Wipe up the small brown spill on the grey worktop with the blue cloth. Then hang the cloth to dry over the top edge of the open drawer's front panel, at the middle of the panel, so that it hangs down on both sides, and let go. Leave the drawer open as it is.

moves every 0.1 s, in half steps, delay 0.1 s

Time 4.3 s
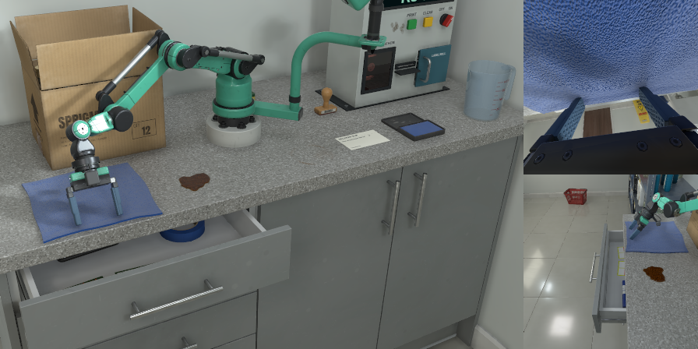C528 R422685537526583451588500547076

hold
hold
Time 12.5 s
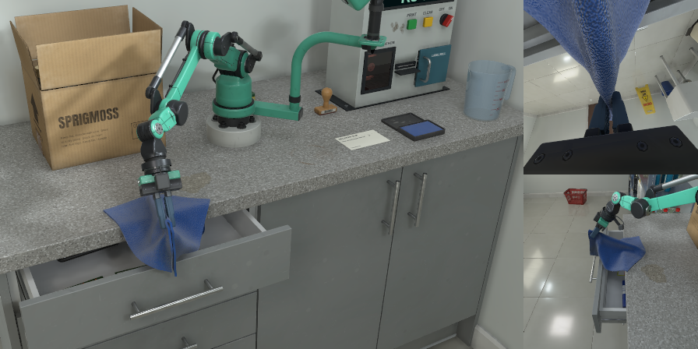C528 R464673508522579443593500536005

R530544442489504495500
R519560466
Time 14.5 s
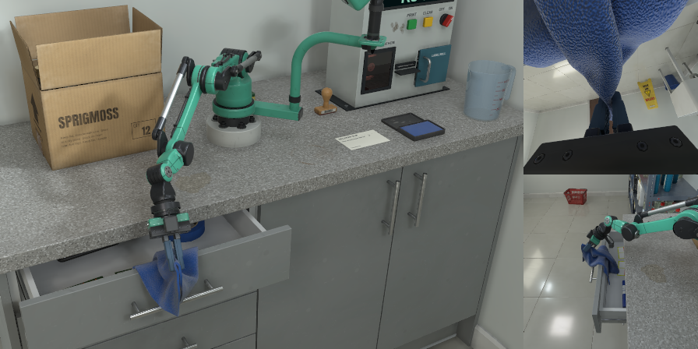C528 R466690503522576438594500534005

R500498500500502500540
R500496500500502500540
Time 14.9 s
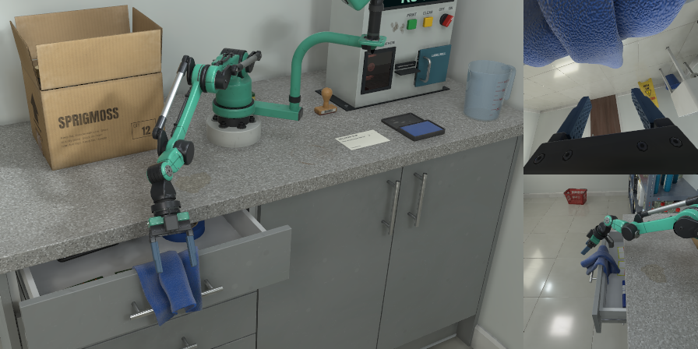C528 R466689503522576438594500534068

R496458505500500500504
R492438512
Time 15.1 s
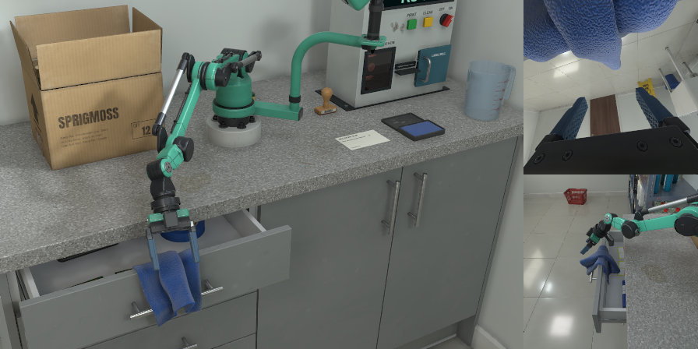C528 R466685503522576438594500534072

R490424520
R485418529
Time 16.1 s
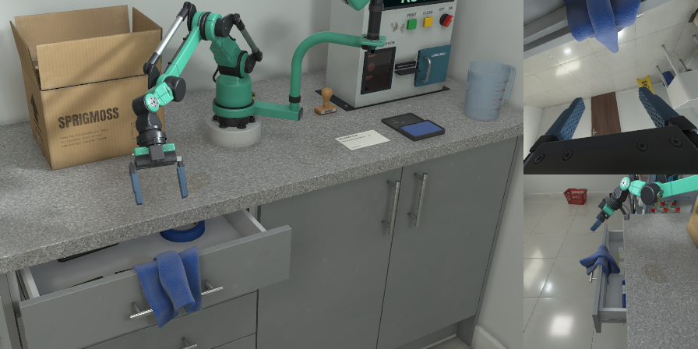C528 R459659516522576438594500534076

R500500500
hold
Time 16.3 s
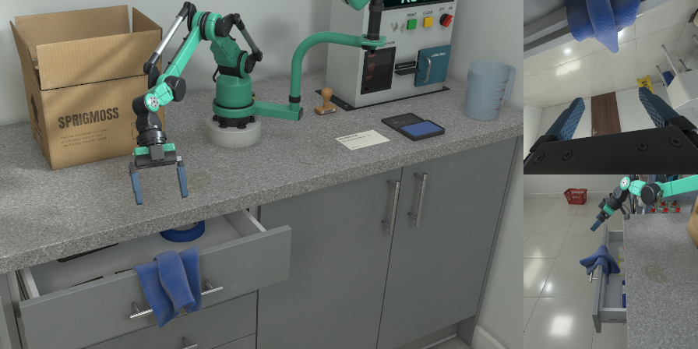C528 R459659516522576438594500534076

hold
hold
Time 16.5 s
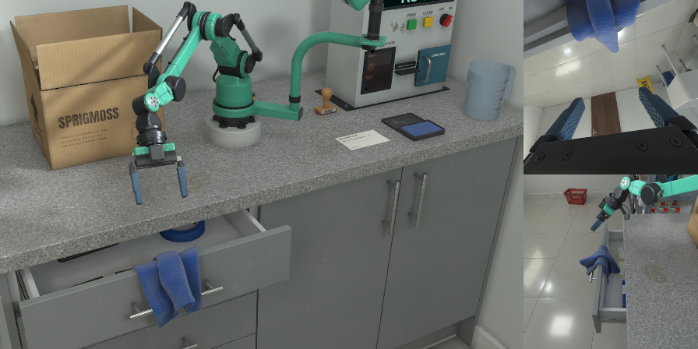C528 R459659516522576438594500534076

hold
hold
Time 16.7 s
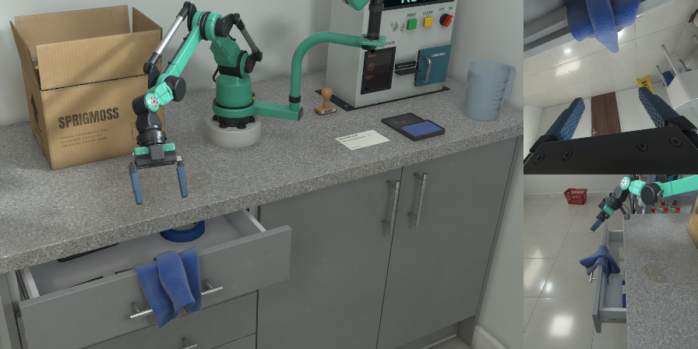C528 R459659516522576438594500534076

hold
hold
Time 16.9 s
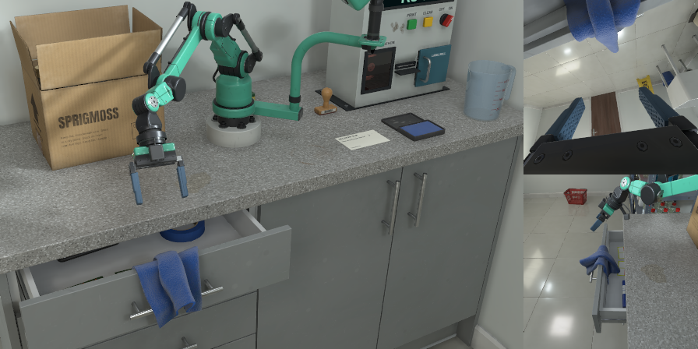C528 R459659516522576438594500534076

hold
hold
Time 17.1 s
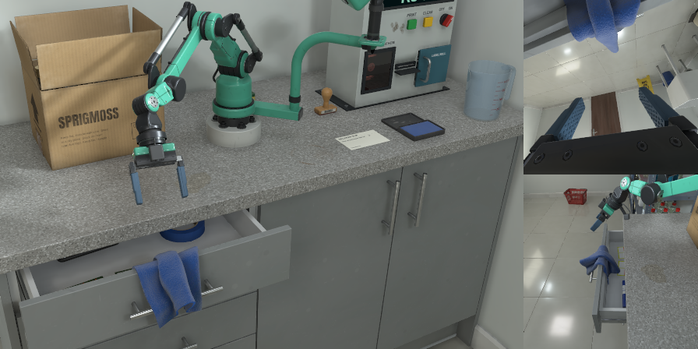C528 R459659516522576438594500534076

hold
hold
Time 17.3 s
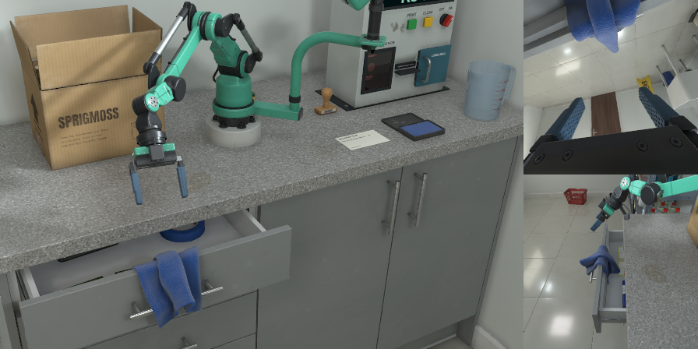C528 R459659516522576438594500534076

hold
hold
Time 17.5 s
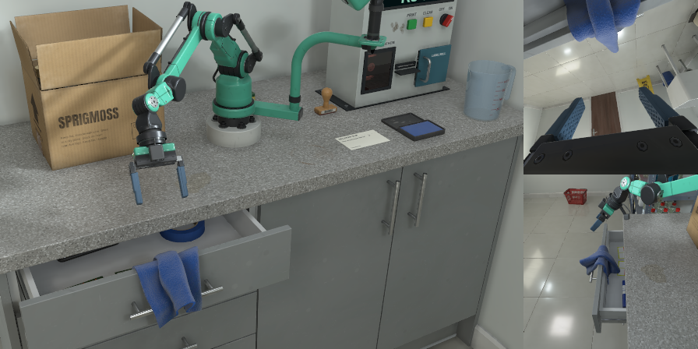C528 R459659516522576438594500534076

done
